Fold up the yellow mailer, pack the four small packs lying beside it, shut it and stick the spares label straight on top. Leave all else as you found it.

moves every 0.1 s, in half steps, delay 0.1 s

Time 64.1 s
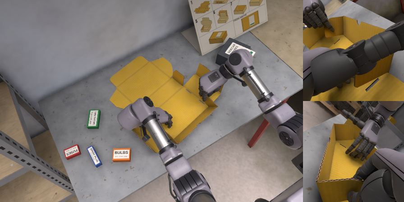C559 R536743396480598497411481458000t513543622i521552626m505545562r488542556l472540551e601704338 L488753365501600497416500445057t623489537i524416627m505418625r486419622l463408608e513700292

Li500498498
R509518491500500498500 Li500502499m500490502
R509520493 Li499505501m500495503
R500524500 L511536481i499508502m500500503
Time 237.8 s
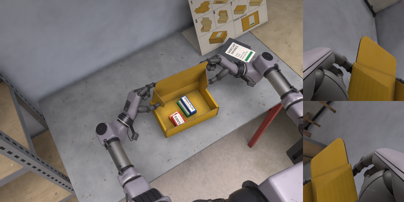C559 R532714407408526470463417543049t515503625i524590625m505543574r489540566l473538559e617703342 L485715385582526552508583445049t515498624i524411626m505456574r489460566l473462559e482701280

R507510481522494515500 L510508485525506507500t501499500
R509514481526494516500 L510514483527508508500
R508516483526494516500 L510518483529508510500
R508520483526494514500 L510520483529506510500
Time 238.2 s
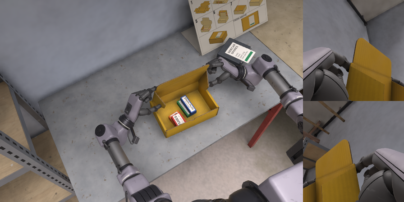C559 R534716404407522471469410530048t515503625i524590625m505543574r489540566l473538559e617702345 L487716382582522552503590457048t516497624i524411626m505456574r489460566l473462559e481700283

R506522483527496512500 L510522483527502512500t499500501
R506522483527500512500 L508524483526500514500
R504518484523502509500 L508520487520500513500t498500500
R501510492 L505510495511500508500
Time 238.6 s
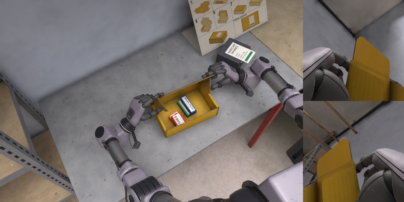C559 R536721400405519474478403509048t516503625i524590625m505543574r489540566l473538559e614699349 L489721378581519555493597478049t516497625i524410626m505456574r489460566l473462559e480697289

Rt499499499
hold
Lt499500500
hold
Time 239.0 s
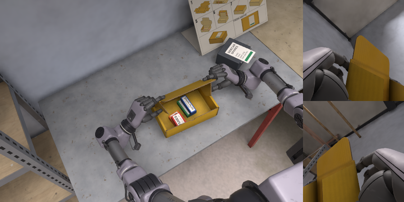C559 R536722400405519475479402506049t516503624i524590625m505543574r489540566l473538559e614699350 L489721378581519555491598480049t515497624i524410626m505456574r489460566l473462559e480697290

hold
R503506490516498500500 L505506491511502512500
R506510483529496498500t499500501 L508510483517504523500t499500500
R508508485522494487500 L506508485503506525500
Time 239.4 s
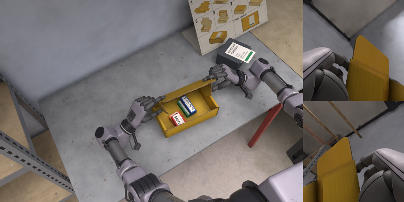C559 R536722398405521475479402499050t515502624i524590625m505543574r489540566l473538559e614699350 L490722377580521556485598485049t515497624i524410626m505456574r489460566l473462559e480697289

R507504491505490475500 L501504490485508522500t499499500i500502500
R506502497496488467500 L497502492473510519500
R506500501493490465500t500501500 L495500495469512518500
R506500501491490464500i500498501 L494500497468510516500
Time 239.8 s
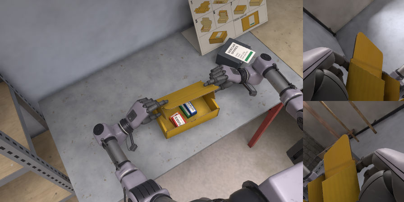C559 R538724397411536471465407493050t514502625i524591625m505543574r489540566l473538559e616700347 L490724374579536549471593478050t514498624i524410625m505456574r489460566l473462559e480698285

R506504499491490464500t501501500 L497504495468510516500
R509512495494492467500t501500500 L499514490472508516500t501499500
R510522489498494473500 L502522486478508515500t501500500
R513536480499494480500 L507536477482506514500
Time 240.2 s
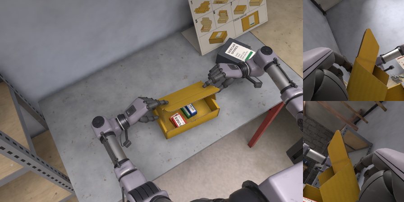C559 R539725396425554463443418495049t515503625i525591626m505543574r489540566l473538559e617701346 L489725373577554533459582461049t514497624i524410625m505456574r489460566l473462559e479698284

R513540478500496484500i500497500 L509540475488504511500i500503501
R508528485501498490500i500496500 L506528483493502507500
R503510494
hold
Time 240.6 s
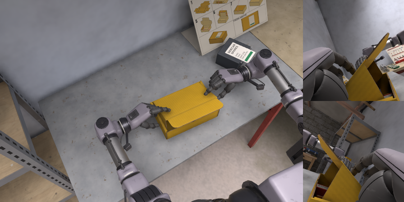C559 R542732393433563461434425493049t515503625i524590626m505543574r489540566l473538559e617703343 L490732368574563525452575454049t515497624i524410626m505456574r489460566l473462559e481700282

R500500500i500497500 L502500500
Li500502500
hold
hold
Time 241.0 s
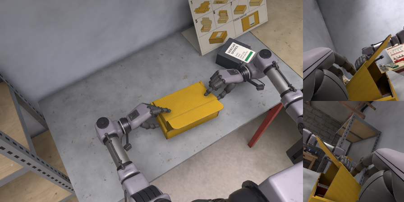C559 R542732393433563461434425493048t515503625i524589626m505543574r489540566l473538559e617703343 L490732369574563525452575454048t515497624i524411626m505456574r489460566l473462559e481700282

R503518490503498496500i500499500 L503518490499500504500i500501499
R508534483505498491500i500499499 L508534483497500510500
R511544477506498489500 L511544477496502512500
R509542479506498489500 L509540479496502512500
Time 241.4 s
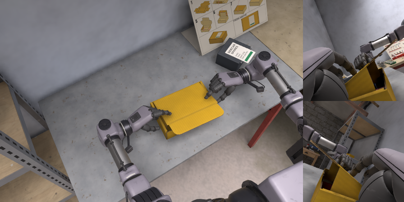C559 R543737391436566462431428491049t515503625i524589625m505543574r489540566l473538559e617703342 L491737367571566524448572454048t515497624i524411625m505456574r489460566l473462559e482701281

R504526488i500499500 L504526488
L501510496
Ri500499501 Li500501501
hold
hold
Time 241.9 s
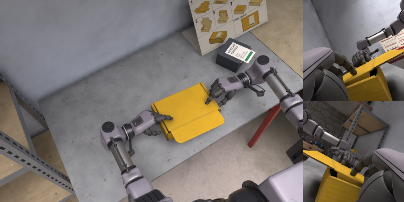C559 R544741389438569462429431489049t515503625i524590626m505543574r489540566l473538559e617704340 L492741364568569523445570453048t515497624i524411626m505456574r489460566l473462559e483702279

hold
hold
L500502498
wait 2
L502500498i500501500
hold
R497500495 L506500499
R489500488 L516500502
